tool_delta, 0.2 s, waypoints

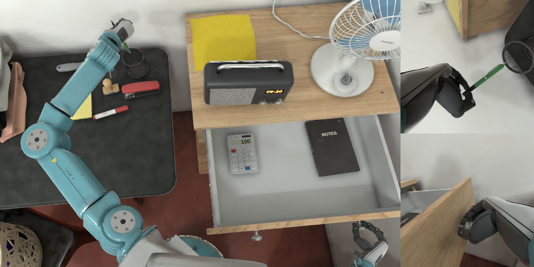R 511 997 28, -7 61 79, 100 0 8, 17, tips 16 31 123, 22 57 123, 5 68 124. L -292 820 664, -53 50 68, -79 0 -62, 0, tips 17 -36 106, 19 -55 108, 6 -45 65. Camera 1059, -1 95 33, 100 1 0

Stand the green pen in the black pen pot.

R497503496500500500485t494532485i499494498m500478489 L506500502t500497499i500503498m500500500
